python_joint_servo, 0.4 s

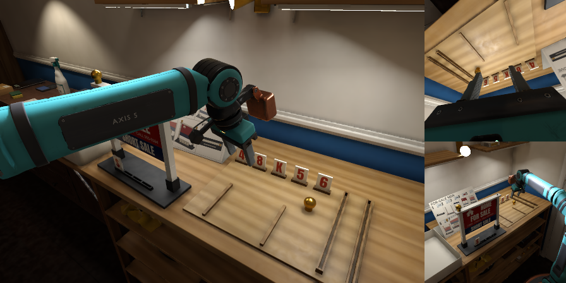R joints 14 -6 95 2 70 -5, 654 -142 227, 35 -5 -94, 17 99 0, 58. Base. Camera 202 -448 600, 64 57 -52, 65 -76 -4
arm.servo_j([0.246, -0.107, 1.665, 0.034, 1.222, -0.085])
arm.gripper.move(0.058)
base.move(0.000, 0.000, 0.000)

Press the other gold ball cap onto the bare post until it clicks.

arm.servo_j([0.329, 0.045, 1.587, 0.016, 1.150, -0.048])
